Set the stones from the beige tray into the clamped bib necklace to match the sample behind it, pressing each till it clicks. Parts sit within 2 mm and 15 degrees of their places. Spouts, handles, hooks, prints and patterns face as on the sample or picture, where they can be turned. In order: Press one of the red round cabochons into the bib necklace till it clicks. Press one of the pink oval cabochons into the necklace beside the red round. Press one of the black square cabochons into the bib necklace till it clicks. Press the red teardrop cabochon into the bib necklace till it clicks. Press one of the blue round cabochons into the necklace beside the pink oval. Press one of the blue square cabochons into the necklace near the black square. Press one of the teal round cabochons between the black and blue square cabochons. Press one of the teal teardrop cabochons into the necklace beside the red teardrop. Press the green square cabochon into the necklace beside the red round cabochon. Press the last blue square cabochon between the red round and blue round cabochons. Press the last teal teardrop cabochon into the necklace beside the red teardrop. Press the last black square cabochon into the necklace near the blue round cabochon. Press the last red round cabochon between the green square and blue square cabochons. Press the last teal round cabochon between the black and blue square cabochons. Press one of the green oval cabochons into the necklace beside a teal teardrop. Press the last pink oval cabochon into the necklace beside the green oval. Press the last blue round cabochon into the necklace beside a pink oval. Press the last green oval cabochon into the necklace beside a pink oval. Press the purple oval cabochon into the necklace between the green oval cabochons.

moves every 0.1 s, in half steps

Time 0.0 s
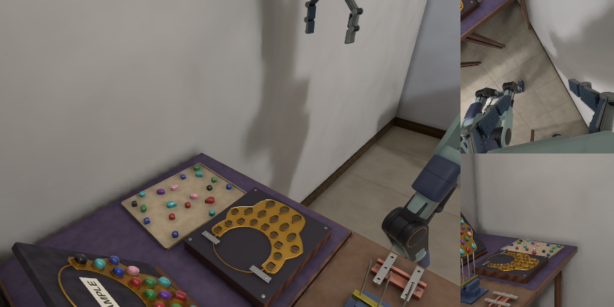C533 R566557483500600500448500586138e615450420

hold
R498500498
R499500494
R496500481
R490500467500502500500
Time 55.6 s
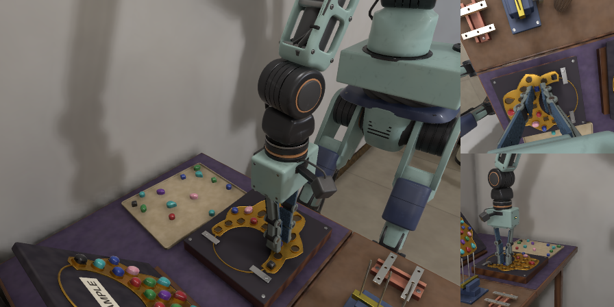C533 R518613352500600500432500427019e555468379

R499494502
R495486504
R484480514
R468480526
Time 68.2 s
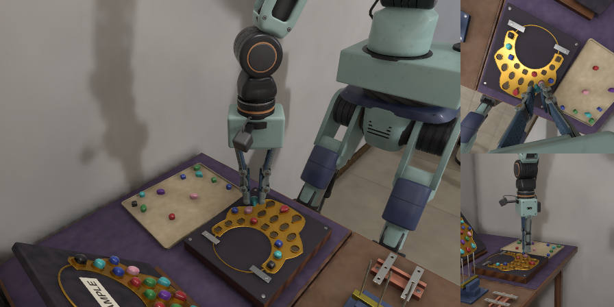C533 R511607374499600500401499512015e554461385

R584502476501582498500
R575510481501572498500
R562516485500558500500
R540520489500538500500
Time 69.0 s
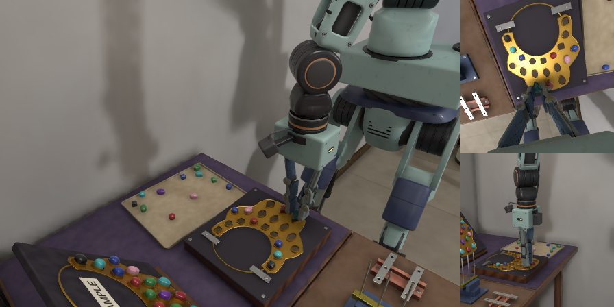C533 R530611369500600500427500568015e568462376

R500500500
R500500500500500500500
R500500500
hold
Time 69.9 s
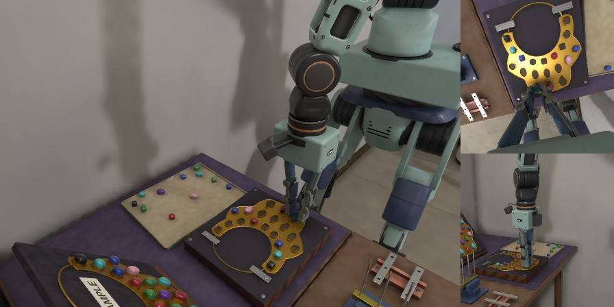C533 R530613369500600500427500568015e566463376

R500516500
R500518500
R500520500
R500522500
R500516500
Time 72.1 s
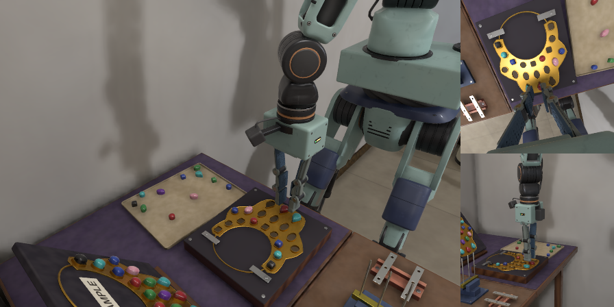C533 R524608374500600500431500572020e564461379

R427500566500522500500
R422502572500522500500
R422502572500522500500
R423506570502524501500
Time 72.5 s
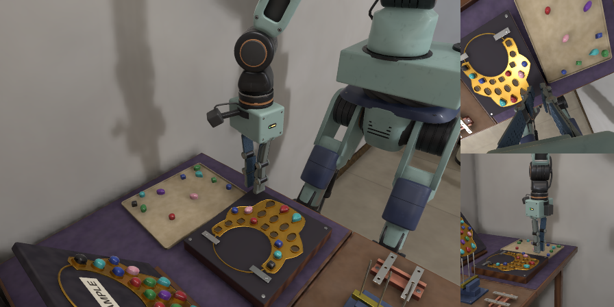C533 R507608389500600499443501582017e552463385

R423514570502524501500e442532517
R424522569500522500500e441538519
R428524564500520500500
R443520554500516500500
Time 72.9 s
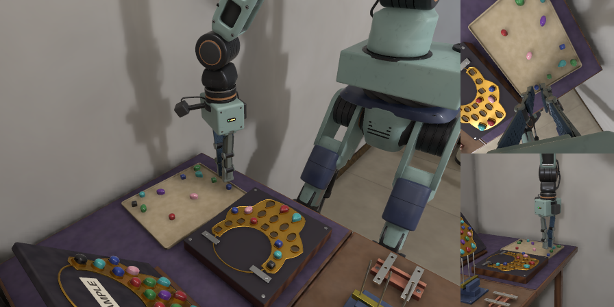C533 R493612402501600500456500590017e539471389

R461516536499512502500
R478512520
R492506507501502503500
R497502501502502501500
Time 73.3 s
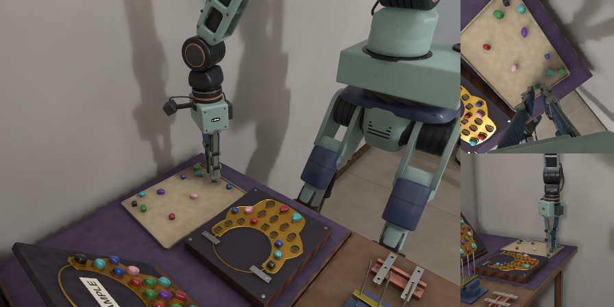C533 R485615409500600500463500593017e534474392

hold
hold
hold
R501506498
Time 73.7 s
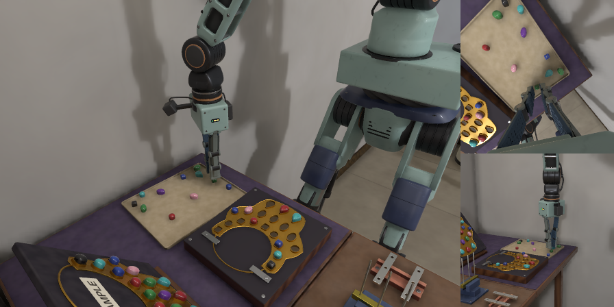C533 R485615409500600500464500593017e534475392

R501512498
R502518501
R502518501
R500512500
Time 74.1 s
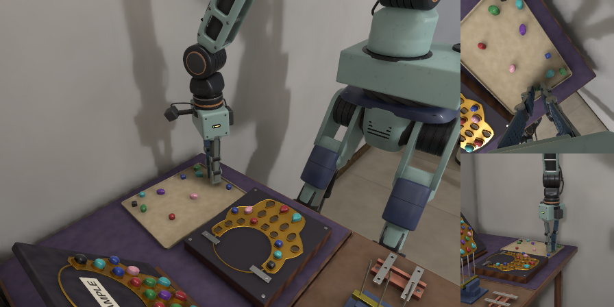C533 R486619409500600500464500593017e533477392

R498506499
hold
hold
R502500501500500500490
hold
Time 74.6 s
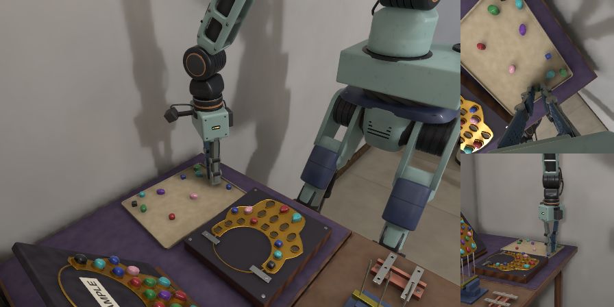C533 R486619409500600500464500593016e532477392

R500500500
hold
hold
hold
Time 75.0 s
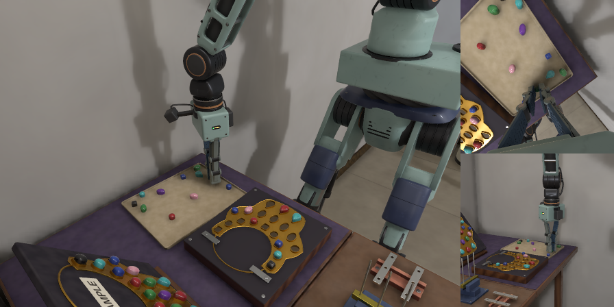C533 R486619409500600500464500593011e532477392

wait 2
R501492498
R502484496500502500500
R509474487500510500500
R517466471500520500500
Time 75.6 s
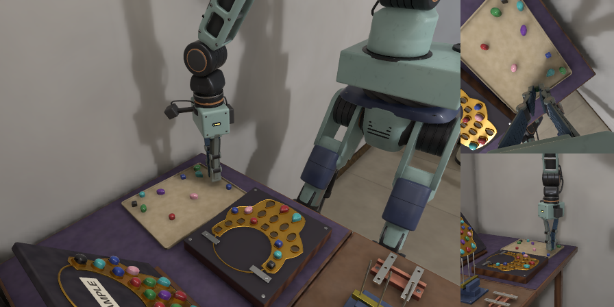C533 R486616408500600500467500594011e535475391

R531462449500534500500
R543462430500548500500e572482443
R550468418500558500500
R551478414500562500500
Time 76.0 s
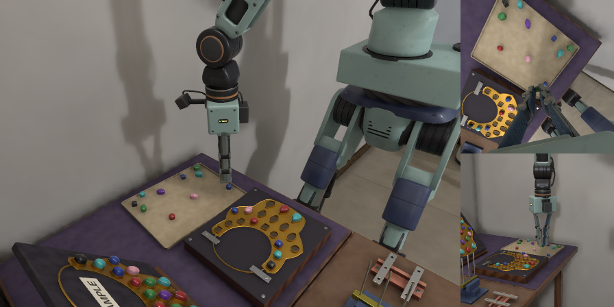C533 R495608394500600500499500600011e549470381

R552488412500564500500
R553496410500562500500
R552502412500560500500
R549504419500558500500e570522457
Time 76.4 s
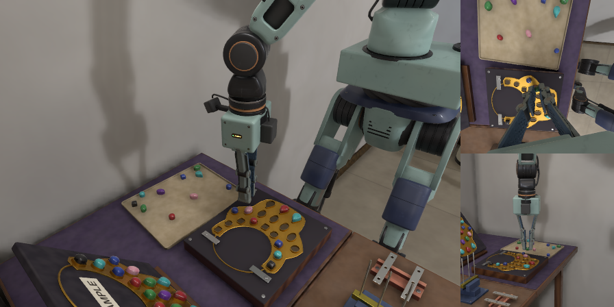C533 R505607377500600500539500592011e566472370

R541510434498550499500e556524466
R530518450498538499500
R517520473498522499500
R508516488500508500500
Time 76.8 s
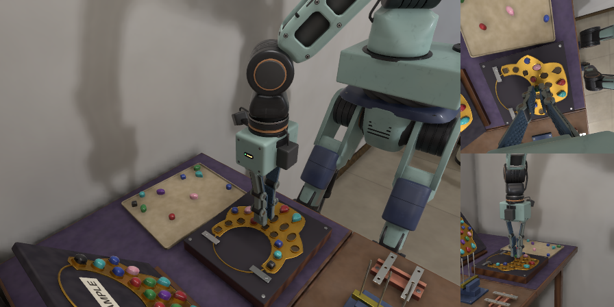C533 R513610364500600500568500574011e575477364

R502510496
R500506500
hold
hold
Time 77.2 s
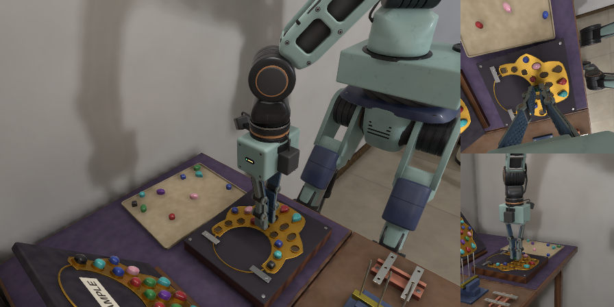C533 R513611363500600500568500573011e574478363

hold
R500502500
R501506498
R500512500
R500516500
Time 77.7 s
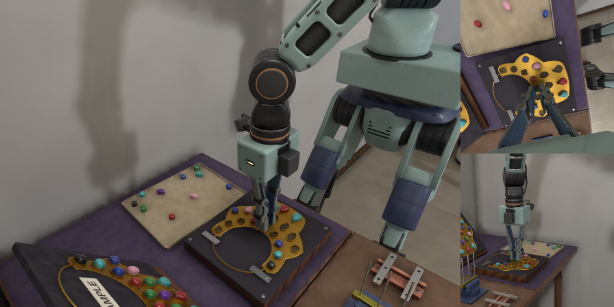C533 R514613363500600500568500573011e574479363

R500516500
R500518500
R500520500
R500522500
R500516500
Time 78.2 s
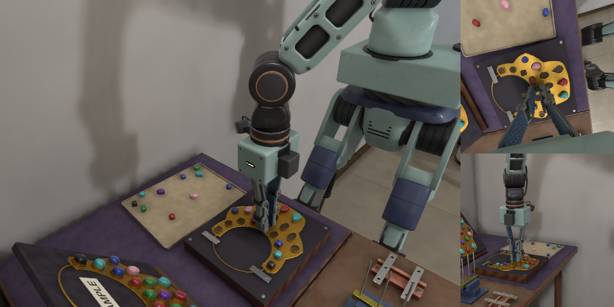C533 R514613363500600500568500573011e573479363

R500510500
R500502500
R500496500
R500494500
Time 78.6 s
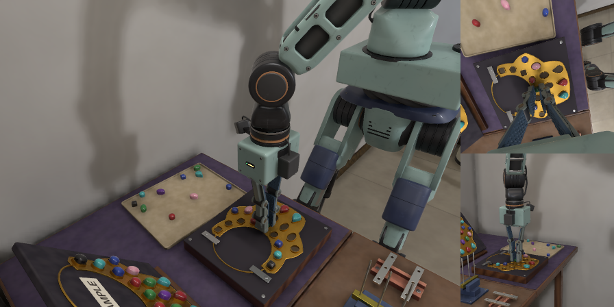C533 R514613363500600500568500573011e573479363

hold
hold
R500494500500500500510
R500494500500500500506
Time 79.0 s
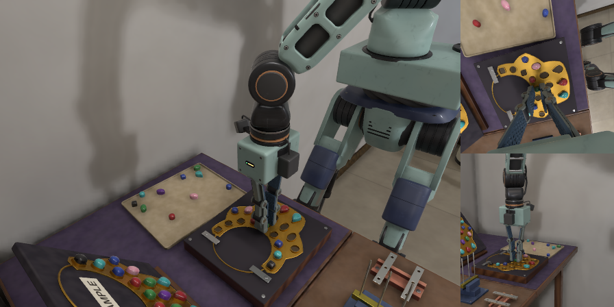C533 R514613363500600500568500573019e573479363

hold
hold
R499498502
R499490502
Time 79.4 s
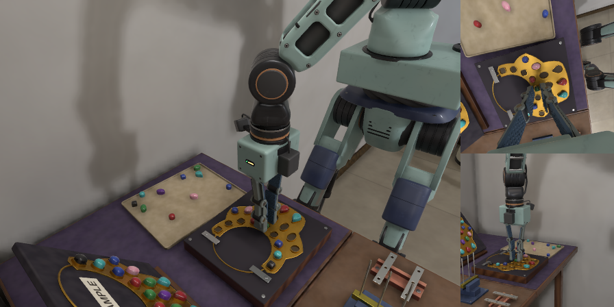C533 R514612363500600500568500573017e574478363

R491484509
R477480522500502500500
R460484542500504500500
R442490560500506500500e450502514
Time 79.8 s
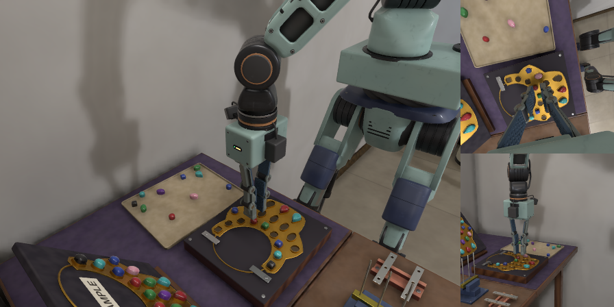C533 R507608370500600500569500572017e570476366

R431498572500508500500e437510517
R423500579500508500500e430514522
R422500581500508500500e427518528
R422500581500508500500e428520530
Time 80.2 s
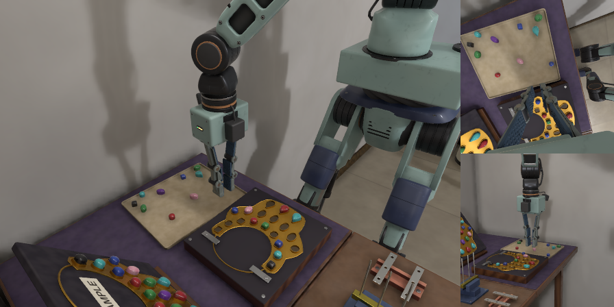C533 R491608387500600500574500568017e556479370

R422504581500508500500e427524532
R423512579500510500500e425530536
R425520579500510500500e427538536
R427524575499508502500
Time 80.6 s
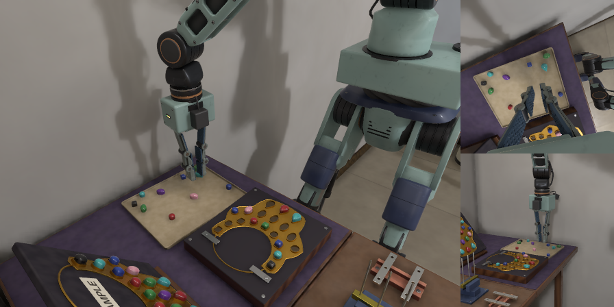C533 R474611404501600500578499562017e540486378

R438522563499506502500
R456518545501504503500
R475514526
R490508511
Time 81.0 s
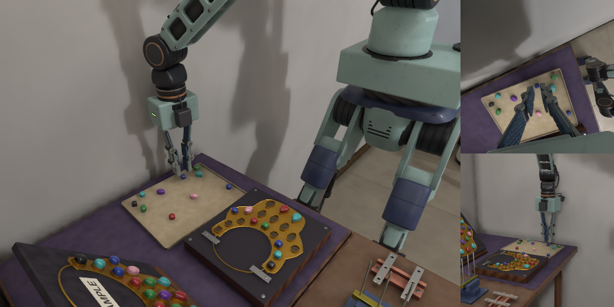C533 R466615413500600500580500560017e530492384

hold
hold
hold
hold
R500506500
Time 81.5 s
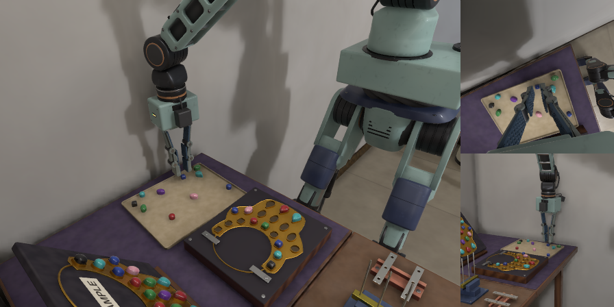C533 R466615413500600500580500561017e530492385

R500512500
R500518500
R498518499
R500514500
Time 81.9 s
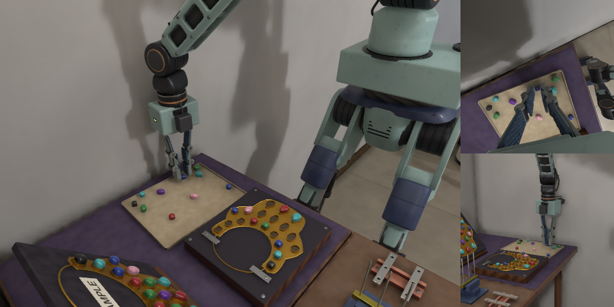C533 R466618413500600500580500561017e529494385

hold
hold
hold
R501500498500500500490
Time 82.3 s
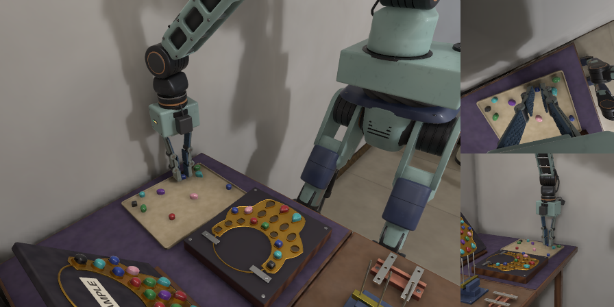C533 R466619413500600500580500561017e529494385

hold
hold
hold
hold
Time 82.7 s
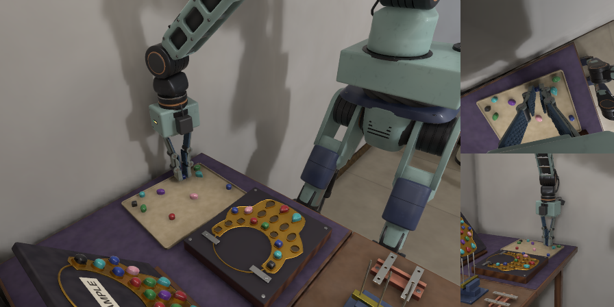C533 R466619413500600500580500561011e529494385

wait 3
R500492500
R502484496
R510472485
R525464470500498500500e532472478
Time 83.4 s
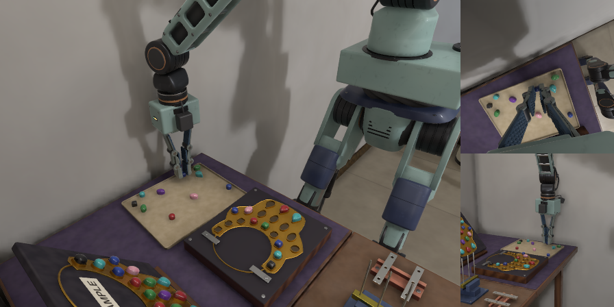C533 R467616412500600500580500560011e530491384

R542460450500494500500e551464466
R555460429501492498500e563460461
R562470420501490498500e569466459
R567480415501490498500
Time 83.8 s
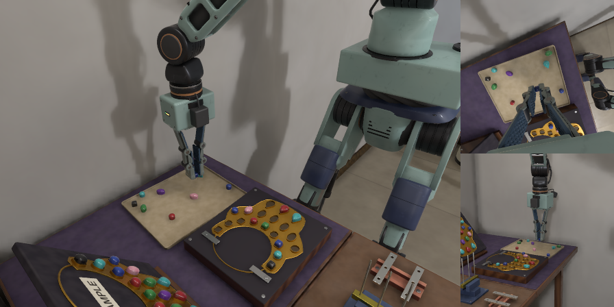C533 R478608398499600500576500565011e543483376

R568490416500490500500
R567496415500492500500
R566502417499492497500
R564504420499490497500e560496470
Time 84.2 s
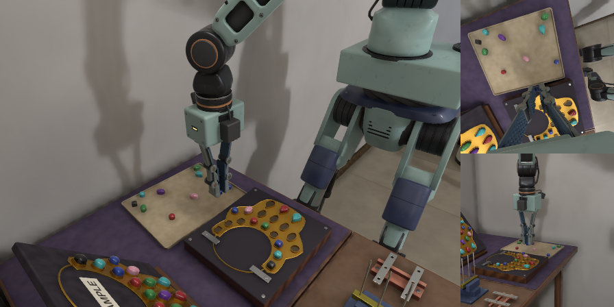C533 R492607380500600500572500570011e558479369

R553510433498492499500
R543516448500494500500
R525518470
R509516487
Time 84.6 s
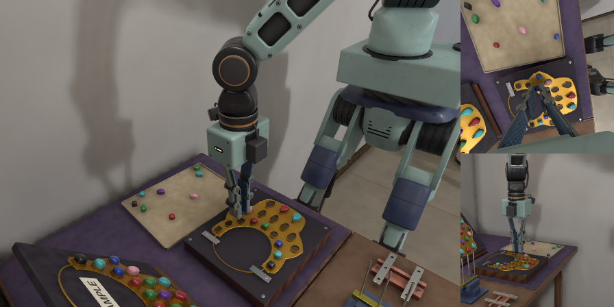C533 R501609368500600501568500573011e566480365

R502512496
R500508500
hold
hold
